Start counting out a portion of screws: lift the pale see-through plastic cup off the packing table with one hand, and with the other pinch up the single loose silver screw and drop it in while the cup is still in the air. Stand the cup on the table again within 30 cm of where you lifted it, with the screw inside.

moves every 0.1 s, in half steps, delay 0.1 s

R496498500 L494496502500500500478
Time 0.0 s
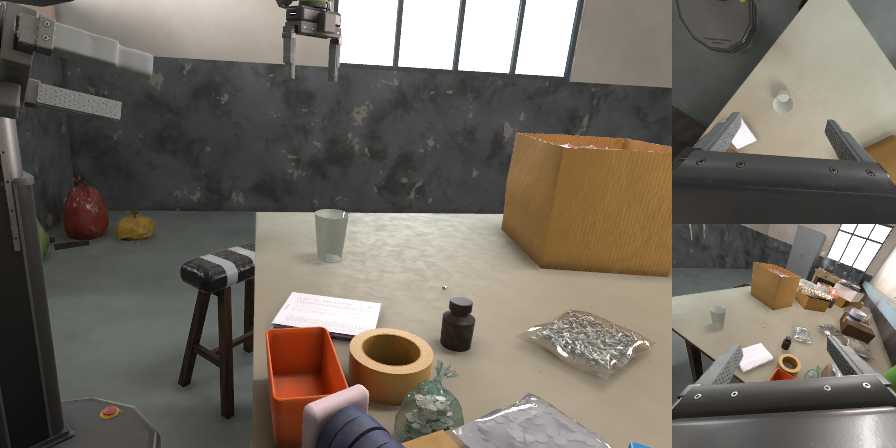C516 R454501367582522553557462427110e351500383 L492495500500600500569500572110e460413560

L496500500498498496500
L500506496496496490500
L504512490492492482500
L506518482486488474500
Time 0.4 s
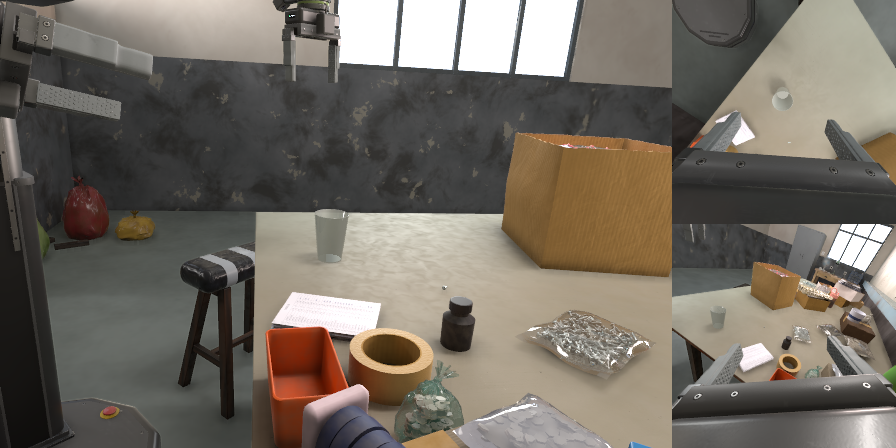C516 R454501367582522553557462427110e351500383 L493498498510599496566497575094e460413561

L508522478483486468500
L510520478479484466500
L510516484479484466500
L508512488479486468500
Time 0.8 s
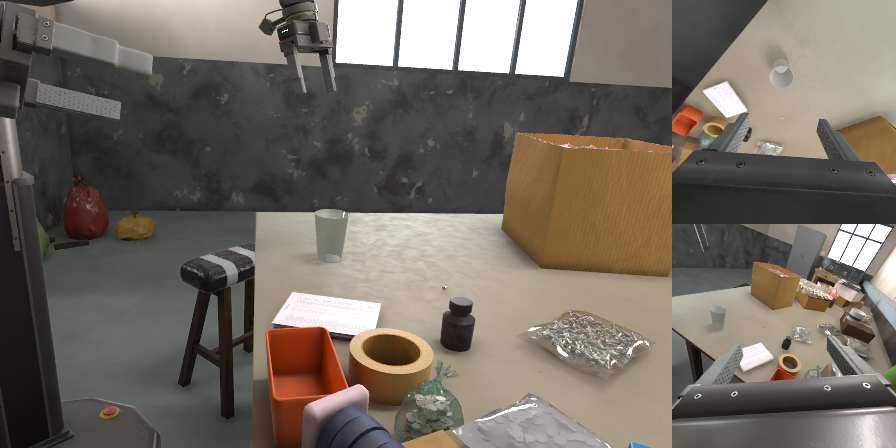C516 R454501367582522553557462427110e351500383 L496502494532594485556494582088e456420564

L506508490477488470500
L506504492477488470500
L504502496479488470500
L504500500480490474500
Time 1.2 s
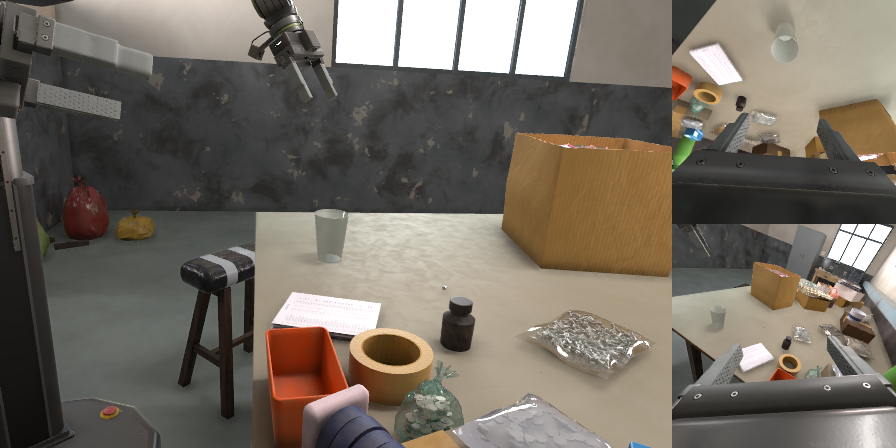C516 R454501367582522553557462427110e351500382 L498504492554580474547497588088e448431570

L502498502484492480500
L500496500488494486500
L498496500492496490500
hold
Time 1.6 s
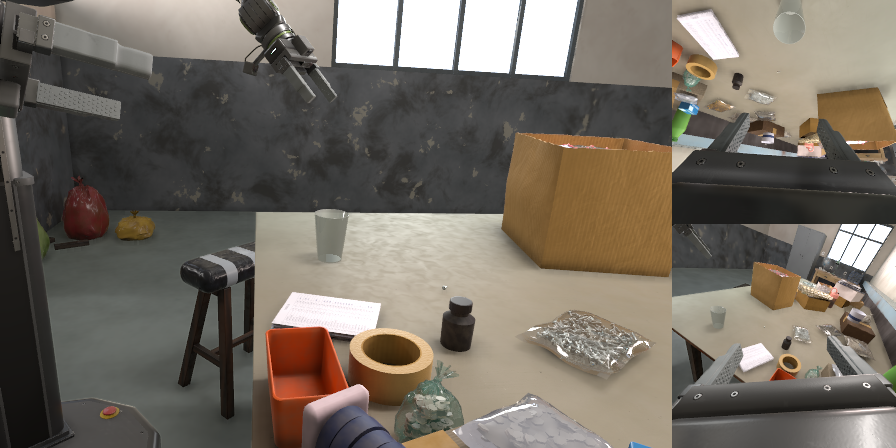C516 R454501367582522553557462427110e351500382 L498504492564571470543500590088e442438573

hold
hold
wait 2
L496496502
hold
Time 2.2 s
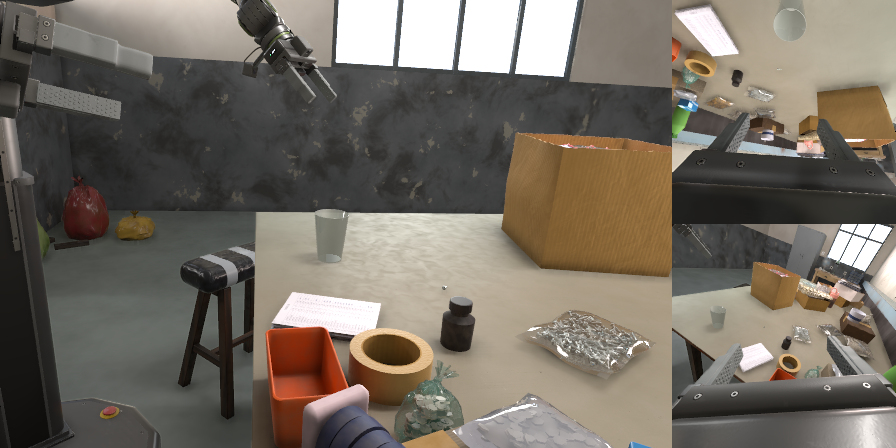C516 R454501367582522553557462427110e351500382 L498504492564570470542500591088e442438573

hold
L496496500
R498502500 L496500500
R498510500e504508498 L496508502e502510498
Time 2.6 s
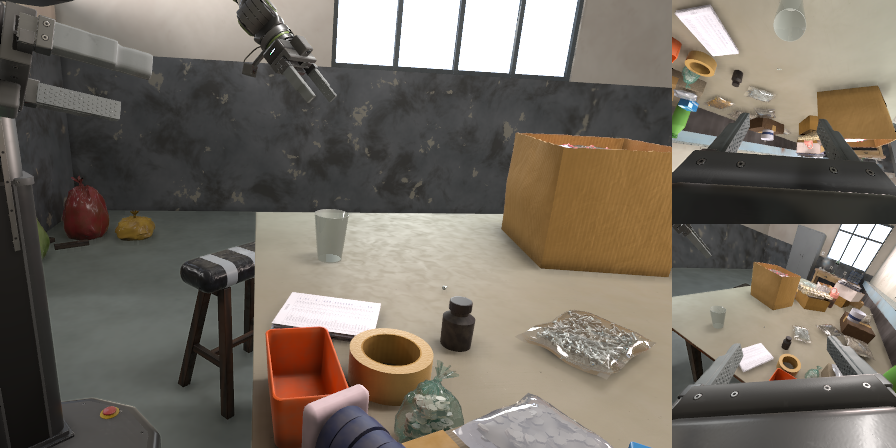C516 R454501367582522553557462427110e351500382 L498504492564570470543500590088e442439573

R496518500e502522498 L496518502e506516498
R496530500e502532498 L496528500e504530498
R496538500e502538498 L498538500e500546498
R498546500e502542500 L498546500e494560500
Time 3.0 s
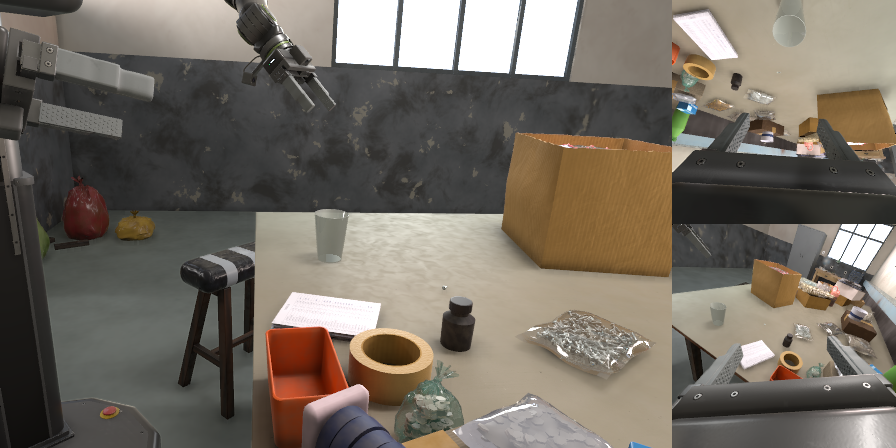C516 R454509367582522553557462427110e351507382 L498513492564570470542500591088e442445573

R498552500e502542500 L496550500e490568500
R496548500e502542500 L496548500e492562500
R496544500e502542500 L496544502e496554500
R496538500e502540498 L496538502e502540498
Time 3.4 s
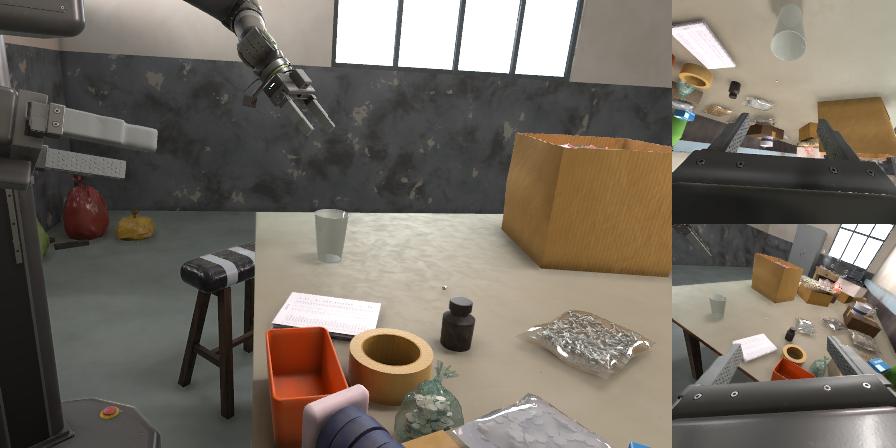C516 R454519367582522553557462427110e351517383 L498522492564570470542500591088e440458573

R496538500e502540498 L498538500e504540498
R498540500e504540498 L498538500e504542498
R498542500e504540498 L496540500e500546498
R498540500e502540500 L496540500e500546498
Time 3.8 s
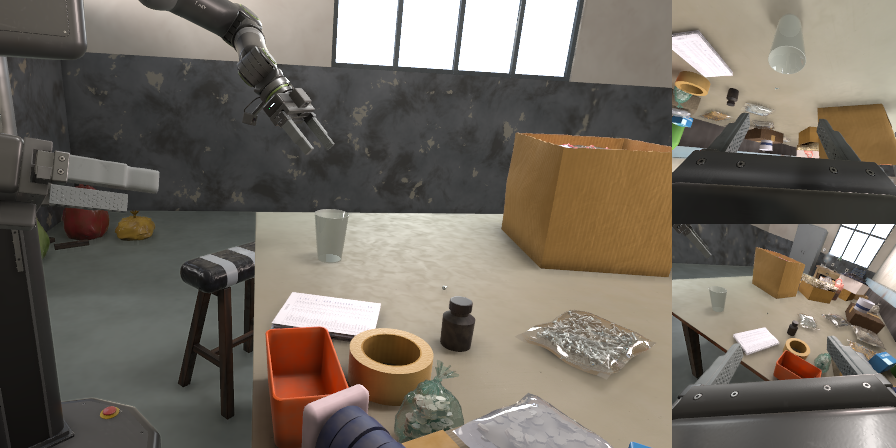C516 R454529367582522553557462427110e352526383 L498532492564570470542500591088e440467573

R496540500e502540500 L496540500e502544498
R496544500e502542500 L498542502e500548498
R496542500e502540500 L498540502e500546498
R498538500e502538500 L496538500e502542498
